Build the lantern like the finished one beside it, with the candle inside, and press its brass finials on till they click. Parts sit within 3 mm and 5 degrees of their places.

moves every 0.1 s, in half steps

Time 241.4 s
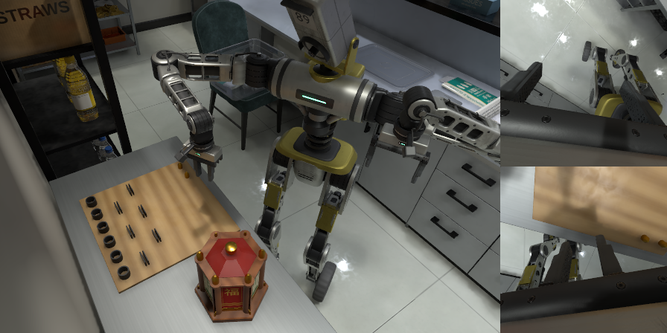C543 R468709457501600499411501545035e436645519 L598666421500600500412500548110e664639416

R443538590
R443540590
R443542590
R443542590
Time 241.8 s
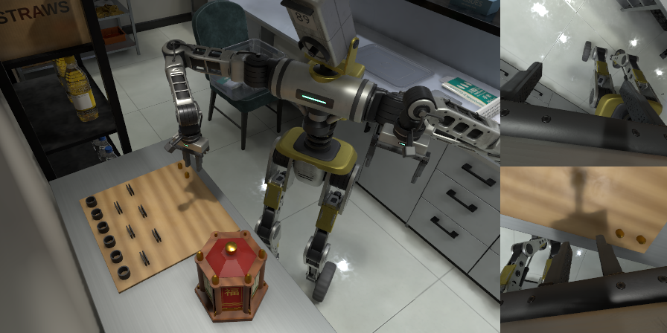C543 R458716475501600500411501545035e441648544 L598666421500600500412500548110e664639416

R443544590
R444548588
R446552587e545500571 Le500498500
R448554583e541502558
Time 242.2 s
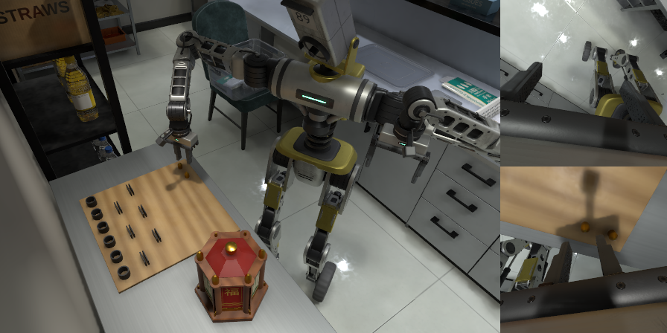C543 R445728497501600500411501545035e451647562 L598666421500600500412500548110e664639416

R453556573
R461558563
R475548541
R487534520
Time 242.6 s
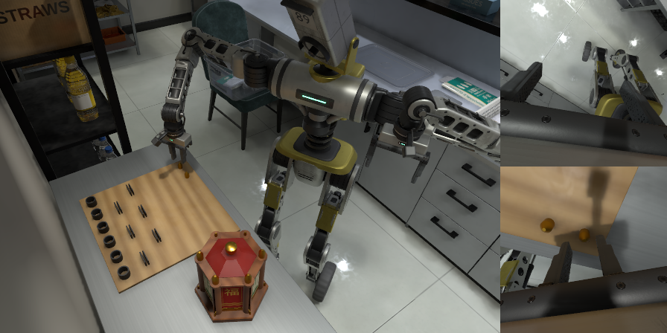C543 R438739508501600500411501545035e455646568 L598666421500600500412500548110e664639416

R495518506
hold
hold
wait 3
R500498497
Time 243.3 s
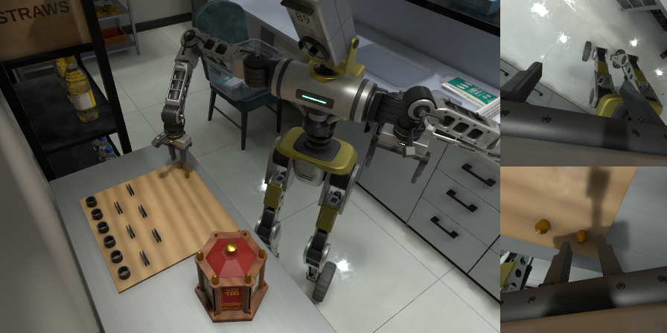C543 R438741509501600500411501545035e454646567 L598666421500600500412500548110e664639416

hold
hold
hold
R503514500
R506526499
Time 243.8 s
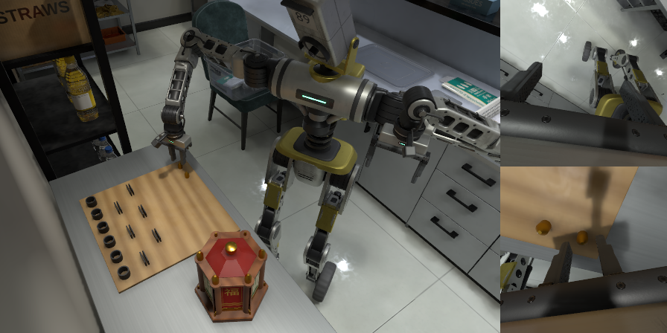C543 R438742508501600500411501545035e454646566 L598666421500600500412500548110e664639416

R506532499
R503528500
R500518500
hold
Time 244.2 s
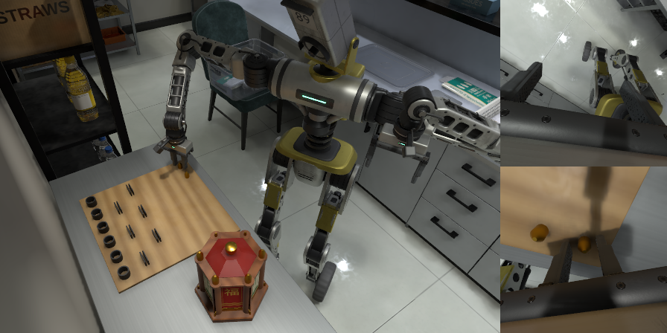C543 R439747508501600500411501545035e451647563 L598666421500600500412500548110e664639416

R500500500
R500498500500500500465
R500500500
R500500500
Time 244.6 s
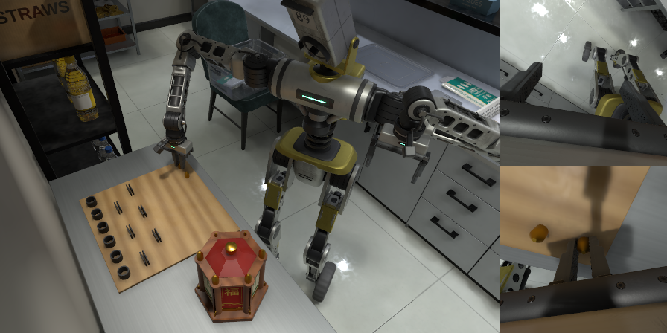C543 R439747508501600500411501545017e451647563 L598666421500600500412500548110e664639416

hold
R500498500
R500486500
R502470494
R508448479
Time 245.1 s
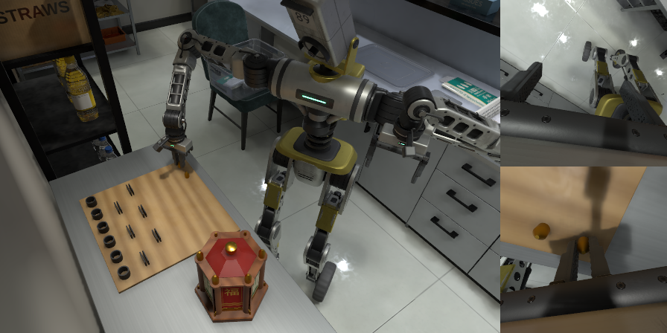C543 R439744508501600500411501545017e452647565 L598666421500600500412500548110e664639416

R517430460e508504509
R526424442e493508492
R532428424
R536436415
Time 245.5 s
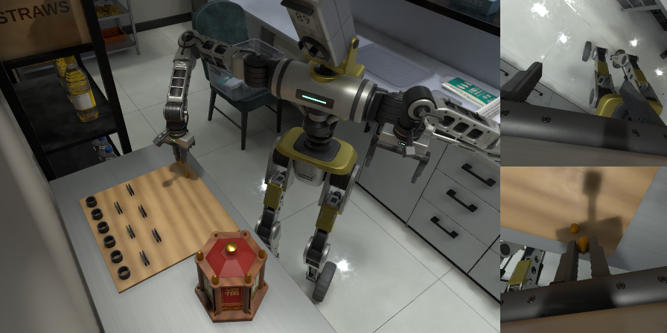C543 R443728496500600500411500545017e451647563 L598666421500600500412500548110e664639416

R537442410
R538446409
R539448407
R540452405
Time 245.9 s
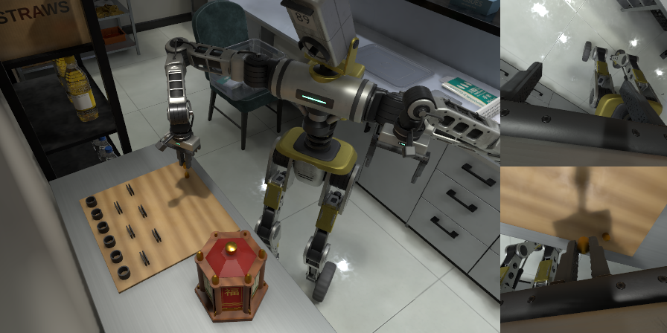C543 R451716476500600500411500545017e442647546 L598666421500600500412500548110e664639416

R540456403e470484393
R540458403e481480388
R540460403e490476390
R543462402e499478387
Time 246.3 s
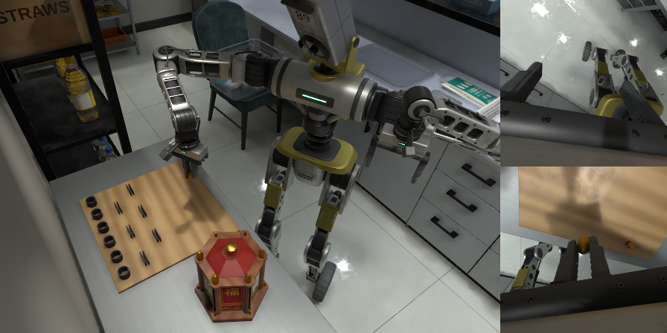C543 R460707455501600500411500545017e436643522 L598666421500600500412500548110e665639416

R542462399e507484390
R542466399e517482390
R543472402
R542474399
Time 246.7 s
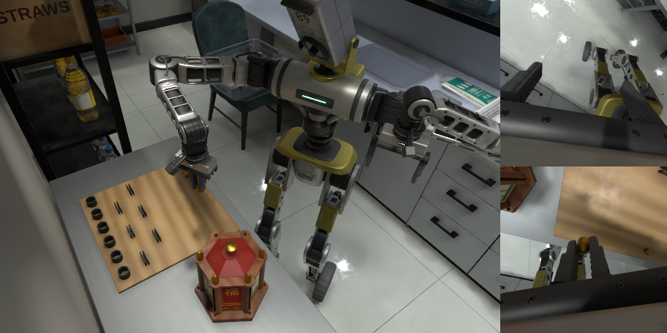C543 R469700433501600501411500545017e439639498 L598666421500600500412500548110e664639416

R542474397
R544478398
R544484398
R542496404
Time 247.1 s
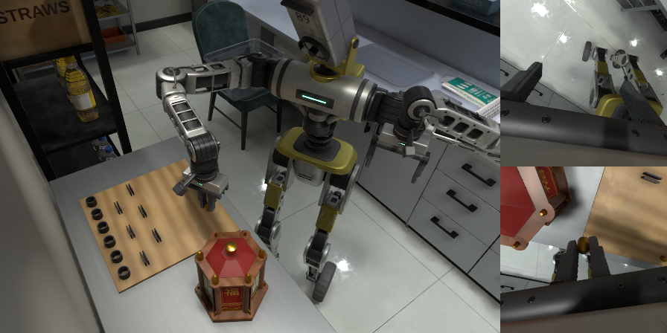C543 R478695410501600501411500545017e449638476 L598666421500600500412500548110e664639416

R535506416
R522518444
R510522470
R502516491
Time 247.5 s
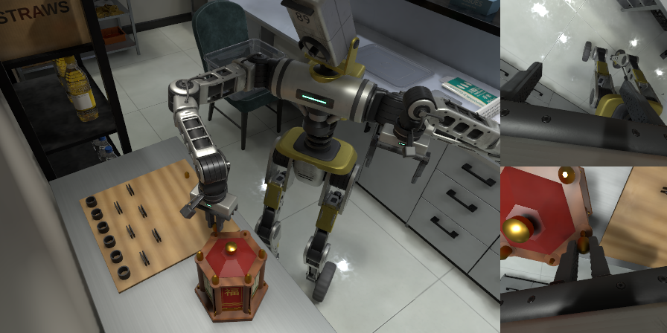C543 R483698397501600500411500545017e459640465 L598666421500600500412500548110e664639416

hold
hold
hold
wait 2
R498504499
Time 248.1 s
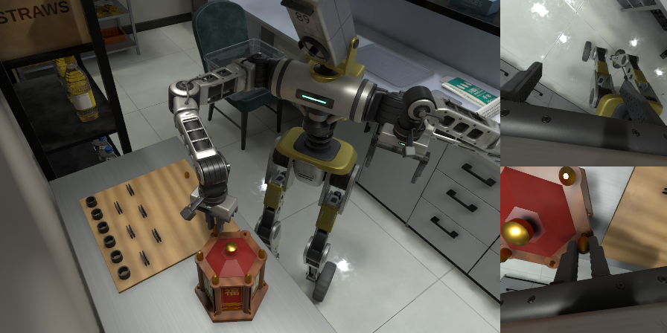C543 R483698397501600500411500545017e459640465 L598666421500600500412500548110e664639416

R498510499
R498516499
R498516499
R500516500
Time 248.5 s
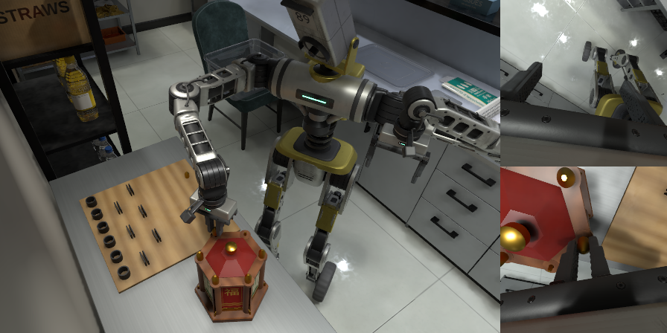C543 R482701397501600500411500545017e459642465 L598666421500600500412500548110e664639416

R500516500500500500516
R500512500
hold
hold
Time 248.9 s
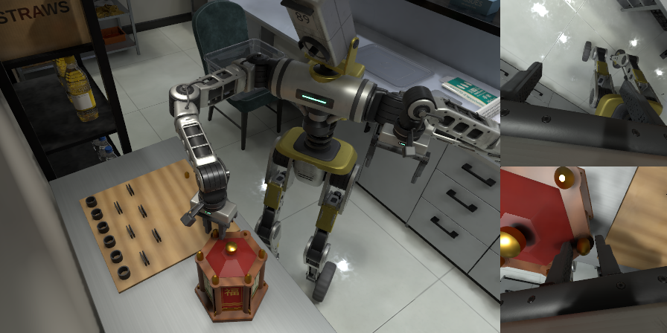C543 R482704397501600500411500545033e459643465 L598666421500600500412500548110e664639416

R500496500
R500482500
R500468500
R500470500
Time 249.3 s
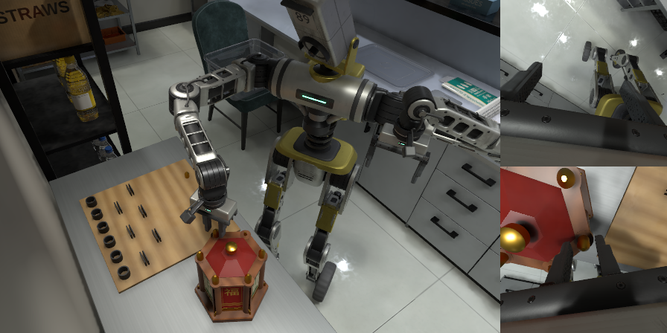C543 R482700397501600500411501545033e459641465 L598666421500600500412500548110e664639416

R500482500
hold
R500498500
R500500500500500500467
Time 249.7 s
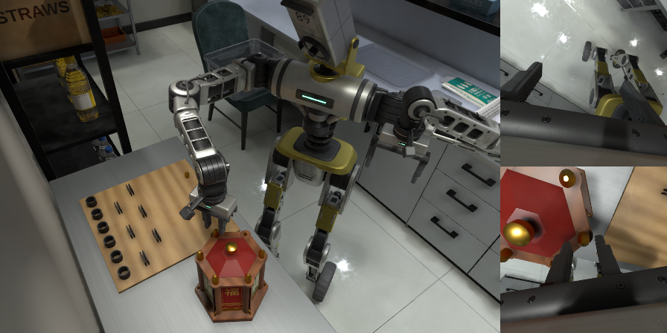C543 R482698397501600500411500545033e459640465 L598666421500600500412500548110e664639416

hold
hold
hold
R500502500
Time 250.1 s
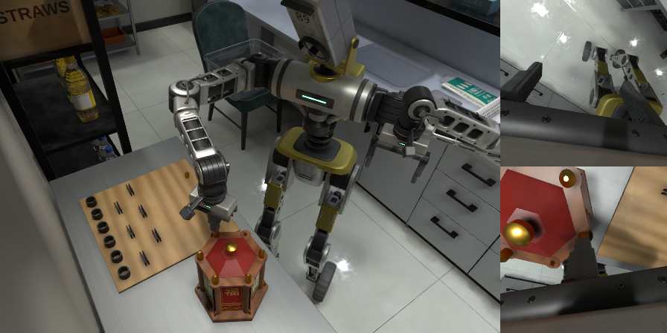C543 R482698397501600500411501545000e459640465 L598666421500600500412500548110e664639416

R500510500
R500520500
R500524500
R499534502
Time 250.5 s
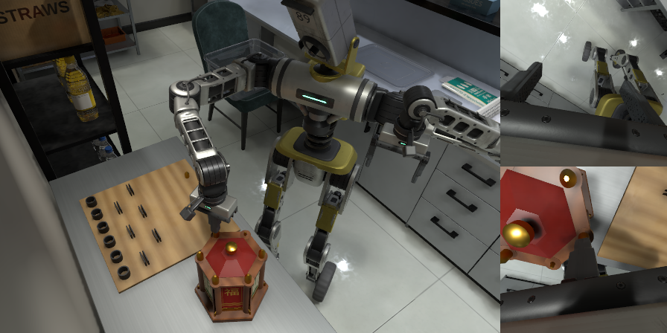C543 R483698396501600499411501545000e459641465 L598666422500600500412500548110e665639416

R499540502
R498544503
hold
hold
hold
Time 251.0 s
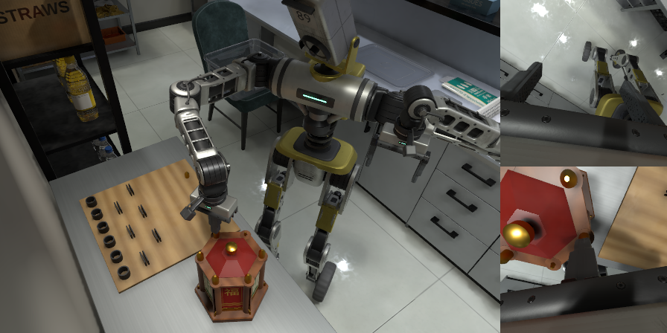C543 R483699396501600498411502545000e459641465 L598666422500600500412500548110e665639416

R498530503
R498514503
R498488503
R497462508
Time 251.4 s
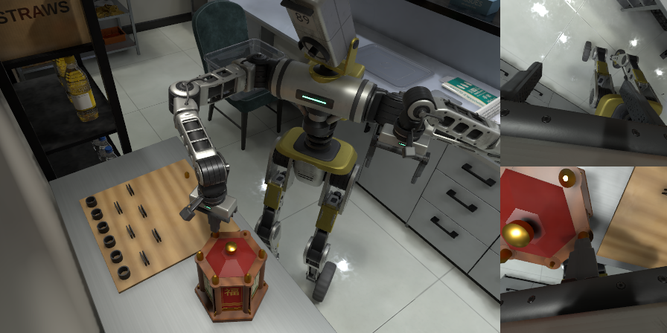C543 R482697397501600500411501545000e459640465 L598666421500600500412500548110e665639416

R490454527
R481474556
R469498579
R462516594e439500582
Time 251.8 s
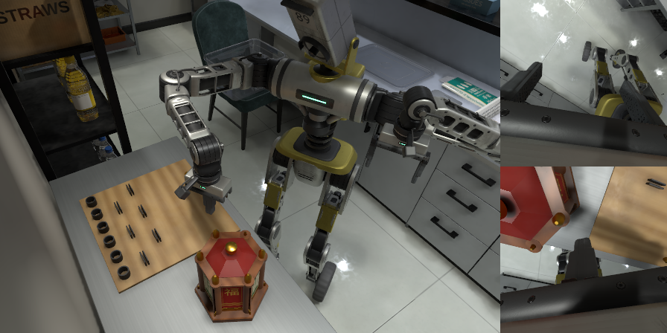C543 R478693410500600500411501545000e451637474 L598666421500600500412500548110e664639416

R460528600e442504591
R462534601500500500535
R460536600
R460540600
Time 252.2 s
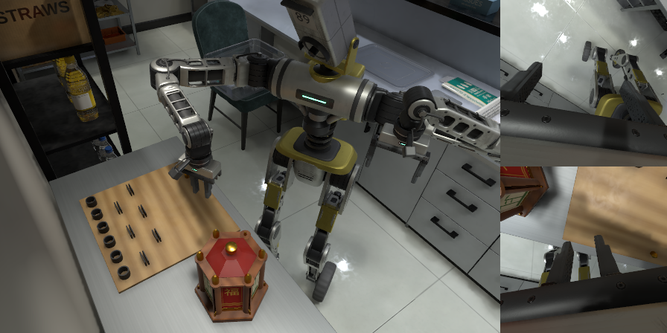C543 R469700432500600499411501545035e440639495 L598666421500600500412500548110e665639416

R462542599
R463544597
R462546594
R462546594
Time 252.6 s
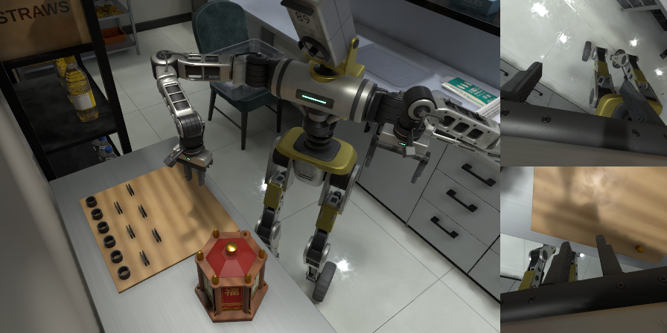C543 R463709451500600499411501545035e436644518 L598666421500600500412500548110e665639416

R464548595
R464550595
R464552593
R464554593
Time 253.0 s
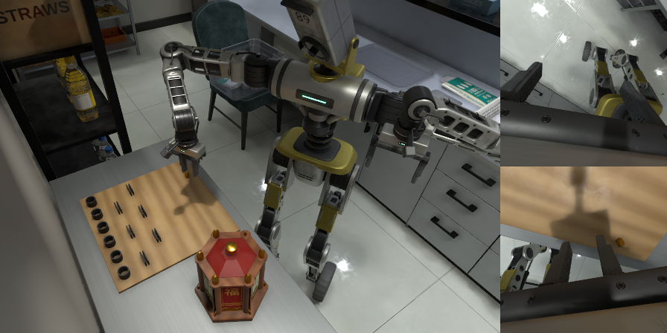C543 R455719471500600499411501545035e440648540 L598666421500600500412500548110e665639416

R465558591
R466560587502500501500
R470562577
R474562565
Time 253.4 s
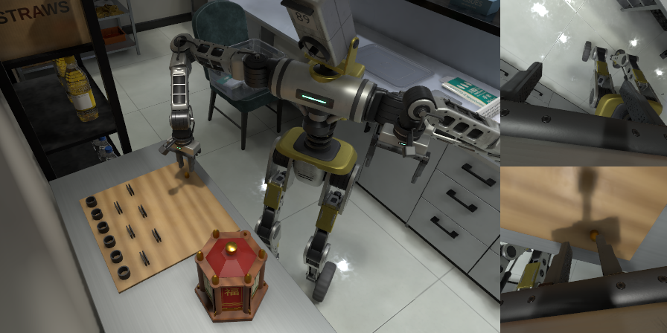C543 R448734492500600500411500545035e446648556 L598666421500600500412500548110e664639416

R482550541
R491534518
R498516506
hold
